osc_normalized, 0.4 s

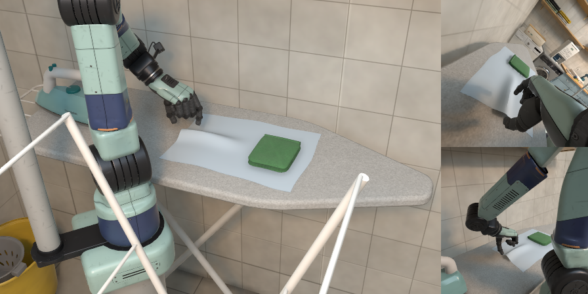R 239 183 931, 9 -10 -99, 70 -70 14, 37, tips 15 11 124, 15 82 125, 6 43 75, -10 41 66, -21 39 60. Camera -118 -987 1699, 29 76 -58, 92 -38 -3

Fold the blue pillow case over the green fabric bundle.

[-0.022, 0.018, -0.085, -0.226, -0.226, 0.000, 0.23, 0.000, 0.000, 0.000, 0.000, 0.000, 0.000, 0.000, 0.000, 0.000, 0.000, 0.000, 0.000, 0.000, 0.000, 0.000]
